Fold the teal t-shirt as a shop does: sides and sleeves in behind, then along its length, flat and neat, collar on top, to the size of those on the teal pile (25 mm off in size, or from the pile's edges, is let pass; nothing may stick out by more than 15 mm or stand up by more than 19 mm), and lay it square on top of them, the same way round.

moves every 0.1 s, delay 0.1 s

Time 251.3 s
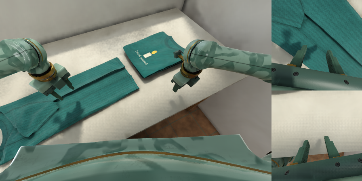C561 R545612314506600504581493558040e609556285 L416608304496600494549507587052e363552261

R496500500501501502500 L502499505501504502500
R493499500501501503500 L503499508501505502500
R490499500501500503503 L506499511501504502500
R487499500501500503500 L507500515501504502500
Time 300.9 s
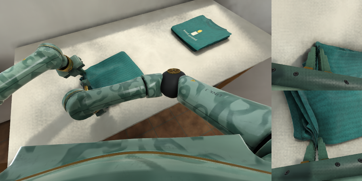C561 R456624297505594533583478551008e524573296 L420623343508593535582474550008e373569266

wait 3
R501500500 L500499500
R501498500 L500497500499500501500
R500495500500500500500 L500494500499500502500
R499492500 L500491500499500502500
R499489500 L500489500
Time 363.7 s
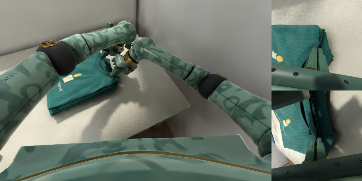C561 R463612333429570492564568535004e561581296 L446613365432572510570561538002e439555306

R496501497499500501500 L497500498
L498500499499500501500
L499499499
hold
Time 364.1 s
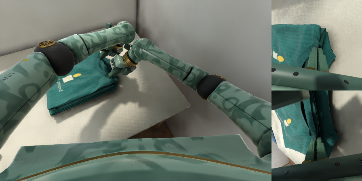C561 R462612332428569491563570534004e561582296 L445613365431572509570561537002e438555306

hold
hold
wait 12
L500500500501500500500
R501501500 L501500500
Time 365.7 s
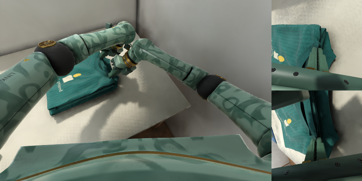C561 R462612332428569491563570534004e561582296 L445613365431572510570562537002e438555306

R502501500500500499500 L502500501
R503501501 L503500502501500499500
R504501502 L504500502
R505501503 L505500502
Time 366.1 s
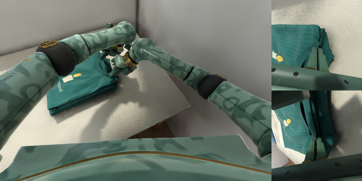C561 R463612332429570491564569534004e561582296 L446613365432572511570561538002e439555305

R506501503 L505500503
R506501503501500499500 L505500503501501499500
R505500502 L504500502
R505500502 L503499502
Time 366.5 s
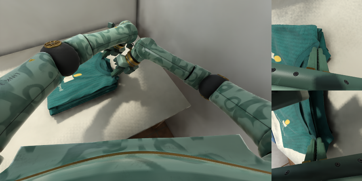C561 R465612334429570492564569535004e562582296 L448614367433573512571560538002e442555305

R504501502500500499500 L503499502501500500500
R503501501500500499510 L502500501501500500510
R501500500501500498505 L500500500501500499506
R499499499501500498511 L499499499501500498503
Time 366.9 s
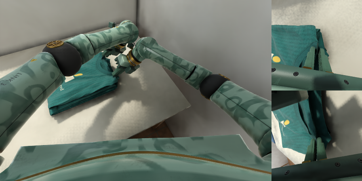C561 R466613334430571492564568535013e563581296 L449614367433573512571559538012e443555305

R497498498501500498500 L497499498
R497498498501500498507 L496499497501500499507
R497498498501500498500
R498499498501500498500 L498500499501500498500
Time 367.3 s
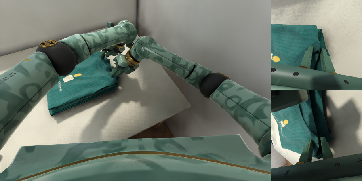C561 R465612334432573493566566535022e563580297 L448613367434574513572557539022e439555306

R500499499502500498500 L500500499501500498500
R502499501502500497500 L502500500501500498500
R504500502501500497500 L504500502502501498500
R505500502501500498503 L505499503502501498504
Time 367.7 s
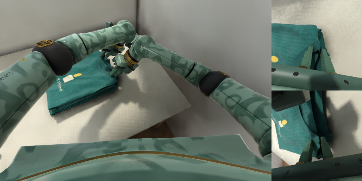C561 R466612334435576495569562537022e562579298 L448614367437576515574554540022e437555306

R506500503501500498500 L505499503502500498500
R507500503502500498504 L506500503502500498500
R507500503502500497500 L506500503502501498500
R506500502501500497500 L505500502502501498500
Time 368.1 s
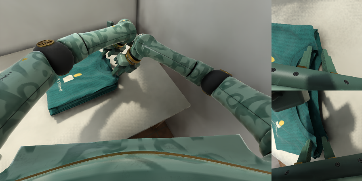C561 R468612335437578496571559538027e563578298 L451614368439577517576551541026e438555306

R504500501501500498500 L503500502502500498500
R503499501501500498503 L502500501502500498504
R502497500501500498500 L502497500502500497500
R501494498502500497503 L500494500502500497506
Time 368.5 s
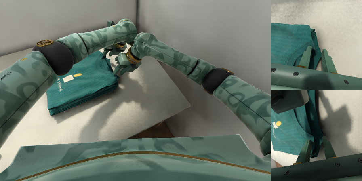C561 R470612336440580497573556539030e564577299 L452614369442579520578547542030e437555306

R500490496 L499491499502500497500
R500488495501500498500 L498488499502500497500
R500486494501499497500 L498485500502500497500
R499484494501500497505 L498484500502500497504
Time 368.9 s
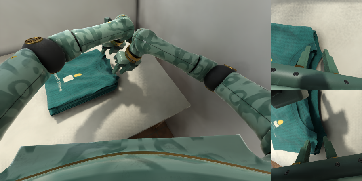C561 R470608335443582499575552540033e565575301 L452610369446581523580542543033e432553306

R499484494501500498500 L498485499501500497500
R500486495502500498500 L498487499501500497503
R501490497502500497500 L498490500502500497500
R500493498e497497502 L500493500502500497500
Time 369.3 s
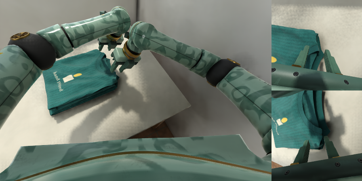C561 R470602332446584501577548541038e565570303 L451604369450583525582537544040e427550307

R500497498500500499500 L500496500501500498500
R500499499500500499503
hold
hold
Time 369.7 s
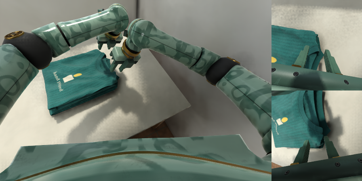C561 R470600332448585502578547541041e564569304 L451602370452584526583534544040e424550307

hold
hold
R504501502502500499489 L504501500499500500490
R508504506503500498479 L509504502499500499480
R512507509503500497500 L513507504499499499500
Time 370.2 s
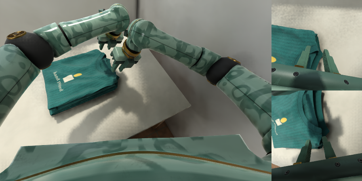C561 R471601333449586503579545542020e565569304 L452603370452584525583534544021e426550307

R515510510503501496490 L516509505499499499490
R514512509504501496500 L515510505
R510513506504500497500 L511511503499500500500
R505515503502500498500 L507514501
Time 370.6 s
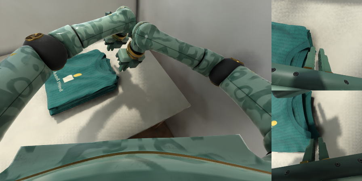C561 R477607337454588508581538544010e567570303 L459608372452585523583535544010e437552307

R502517501501501498497 L503516500500500500497
R501519500 L501519500
R501520499501500499495 L501520499501500499495
R501517500501500499500 L501517499
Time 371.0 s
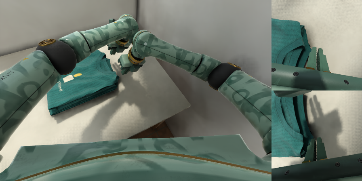C561 R478614338456589510582536544000e567573301 L460615372452585522583535545000e440554306

R500513500501500499500 L500513500
R498508498 L498508498
R496504497 L496504497
R494502496 L494502496
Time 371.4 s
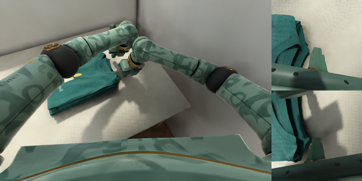C561 R478619338457590510583535544000e566576300 L459620372453585523583534545000e441557305

R494501496 L493501496
R495500497 L494500496
R495500497 L494500497
R495499497 L495500497
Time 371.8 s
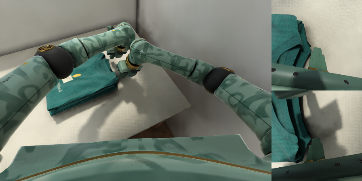C561 R475620336457590510583535544000e564576300 L457621370453585523583534545000e436558305

R495499496 L494500496e492497502
R495499497 L495500496
R495499497 L495499497
R496499497 L496499497
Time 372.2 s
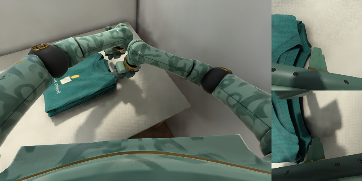C561 R473620335457590510583535544000e563576300 L455621369453585523583534545000e433557305

L497499498
R498500498 L498499498
L498499499
hold
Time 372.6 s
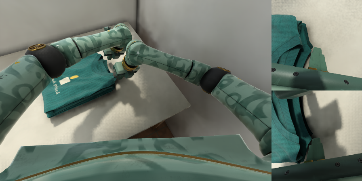C561 R472620334457590510583535544000e562577300 L453621368453585523583534545000e430557305

hold
hold
R503493501500500498500 L502493501
R506487502500499497500 L505486502
R507482502 L508480503
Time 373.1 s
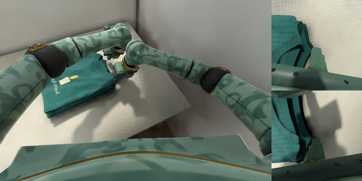C561 R472619335458590510583534544000e562576300 L453620369453585523583534545000e431557305

R507480501500500498500 L507476502
R503479499500500496500 L501473501500500499500
R498480496499499494500 L493472498500500497500
R494481492498498493500 L486471496500500496500
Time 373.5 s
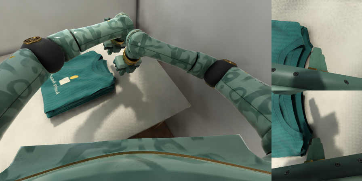C561 R474609335463592510584529545000e561568305 L455608370454586523583533545000e428551307

R493482490498498493500 L481472495500500496500
R492485490498499494500 L478475495501499496500
R491490489498499494500 L477481494500499496500
R491496489499499494500 L477488494499499496500
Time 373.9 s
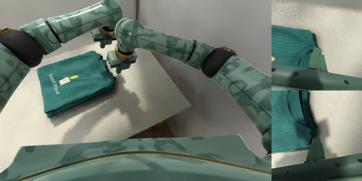C561 R472603331471595507586523546000e557562308 L448598368459588524585528545000e418547306

R490500489499499494500 L476493493499499496500
R489504489499499493500 L475496492498499495500
R489505489500500493500 L473496491498499495500
R492505491500500494500 L470496490498500496500
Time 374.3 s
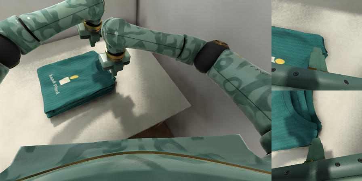C561 R467603326482598505587514547000e546558309 L436594365466591521586522546000e402545302

R495505493499499494500 L469496490498500496500
R498506496499499496500 L470497490498499496500
R499508498499500498500 L469497490499499496500
R500509499 L469498490499499495500
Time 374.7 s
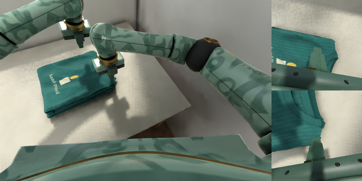C561 R465606324488599503588509547000e542557309 L424593361471594519587518546000e393545297

R500509499499500499500 L469498489498499495500
R500509499 L470498489498500496500
R500508499500500499500 L472498490498500496500
R500506499500500499500 L474499491498499496500
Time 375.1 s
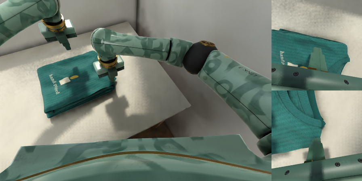C561 R465610324490599502588508547000e541559308 L410592357477596517588513546000e382545289

R500504499 L476500491498499496500
R501502498 L478500491499500496500
R501501498 L478500491499500497500
R502500497 L478501491498499498500
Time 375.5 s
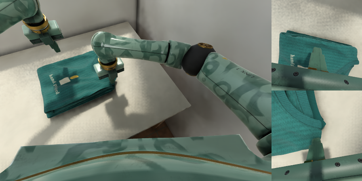C561 R465612323491600502588507547000e541560308 L399592353483598514588508547000e375545282

R502500496 L478502491498499498500
R502500496 L478501491498500498500
R502500496 L478501491499500498500
R503500496 L479502491499500497500
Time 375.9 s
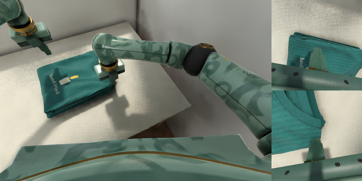C561 R465612322491600502588507547000e542560308 L388593349487599511588506547000e369545275

R502499497e501503499 L480503492498500497500
R501496498 L481503492498500498500
R501492498500500501500 L482503492499500498500
R501487499 L484502493499500498500
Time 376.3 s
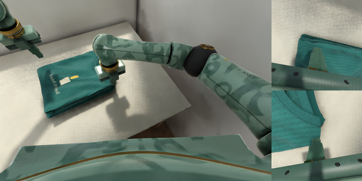C561 R466612321491600502588507547000e542561308 L380594346491599509588504547000e367545272

R501483499500500501500 L486502494498500498500
R501481499500500502500 L488502495498500498500
R501482499500500502500 L491501495499500497500
R500486500 L494500496499500497500
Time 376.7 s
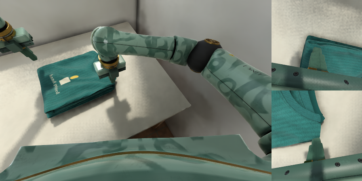C561 R466605320489599502588509547000e544557309 L374596344494600507588502547000e365545269

R500490500501500501500 L496500497498500498500
hold
hold
hold
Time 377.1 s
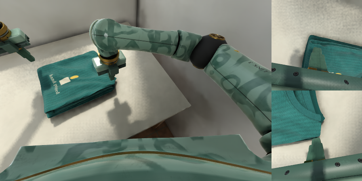C561 R467601321487599503588510547000e545555310 L372596343498600504588500547000e365545269

R500499499
L501500500
L505500503501500500500
L512500506
L521500511501500501500
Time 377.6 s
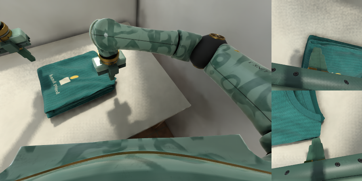C561 R467601321487599503588510547000e545554310 L373596344497600505588500547000e366546270

L530500515501500501500
L537500519502500501500
L540500521
L543501522
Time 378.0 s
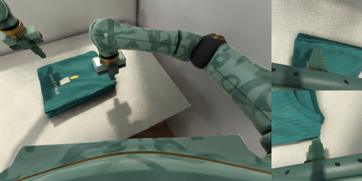C561 R466601321487599503588510547000e545554310 L385596350496600507588500547000e370547276

L542501522501500501500
L539502520502500501500
L536502518e521499520
L532502515502500500500
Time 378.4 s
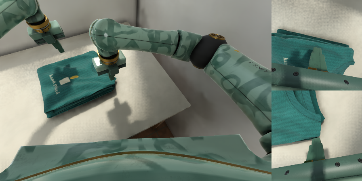C561 R466601321487599503588510547000e545554310 L403597359495600508588501547000e381548287

L530504514
L529506514501500501500
L529507514
L527508512502500500500
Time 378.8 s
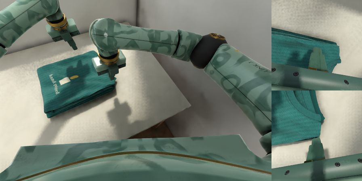C561 R466600320487599503588510547000e545554310 L419600367494599510588501547000e393549297

L523509510502500500500
L517509508502500501500
L512509506
L507510503
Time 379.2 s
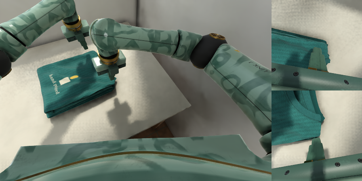C561 R466600320487599503588510547000e545554310 L428604371493599512588500547000e400551300

L503510501
L502510500
L501510500
L500509500
